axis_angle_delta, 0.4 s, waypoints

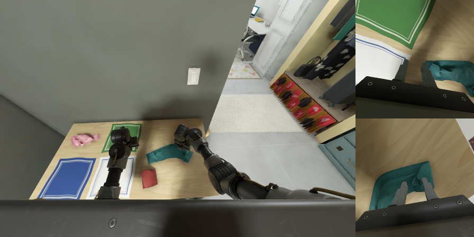R 463 -44 845, -6 -11 -99, -50 -86 12, 39. L 451 292 902, 14 3 -99, 22 -97 0, 33. Base. Head 0 52. Camera 126 2 1632, 61 0 -79, 0 -100 0

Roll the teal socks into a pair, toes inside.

right position: -2.7 -4.8 0.0; rotation: 0.86 -0.50 0.01 11.2; gripper: 4.2
left position: 0.0 -0.1 0.1; rotation: 0.87 -0.49 -0.02 0.1
base: 0.0 0.0 0.0
